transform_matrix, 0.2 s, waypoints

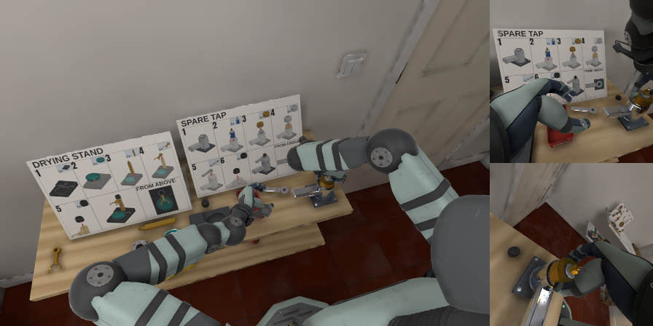R 494 -162 109, 1 0 -100, -26 -97 -1, 44, tips 12 8 104, 20 64 105, 6 65 104, -8 36 47. L 464 70 164, 9 -76 -65, -99 -12 1, 49, tips 13 -8 104, 20 -70 105, 5 -70 105, -8 -34 55. Base. Camera 109 218 909, 55 -13 -83, -28 -96 -3
right matrix: 0.966 -0.259 0.015 0.494 -0.259 -0.966 0.003 -0.162 0.014 -0.007 -1.000 0.109; gripper: 0.044; thumb: 0.012 0.008 0.104; index: 0.020 0.064 0.105; middle: 0.006 0.065 0.104; ring: -0.008 0.036 0.047
left matrix: 0.084 -0.992 0.092 0.464 -0.641 -0.124 -0.758 0.070 0.763 0.005 -0.646 0.164; gripper: 0.049; thumb: 0.013 -0.008 0.104; index: 0.020 -0.070 0.105; middle: 0.005 -0.070 0.105; ring: -0.008 -0.034 0.055
base: 0.000 0.000 0.000

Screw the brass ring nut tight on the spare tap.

right matrix: 0.976 -0.216 0.010 0.493 -0.216 -0.976 0.011 -0.164 0.008 -0.013 -1.000 0.107; gripper: 0.031; thumb: 0.012 0.010 0.104
left matrix: 0.084 -0.992 0.091 0.463 -0.641 -0.124 -0.757 0.069 0.763 0.005 -0.647 0.164; thumb: 0.013 -0.009 0.104
